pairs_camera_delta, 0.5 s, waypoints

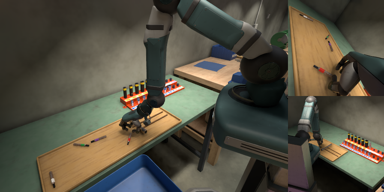R -67 177 762, -2 86 50, -94 -18 28, 9, tips 17 29 106, 18 64 108, 6 43 74. Base. Camera 554, -3 -87 -49

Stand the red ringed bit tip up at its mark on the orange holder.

position x=-5 y=+34 z=-24 rotation rx=+3.6 ry=-8.2 rz=-5.7 grip=+1 thumb thumb_x=+0 thumb_y=+0 thumb_z=+0 index index_x=+0 index_y=+0 index_z=+0 middle middle_x=+0 middle_y=+0 middle_z=+0 | base forward=+0 left=+0 turn_left=+0.0
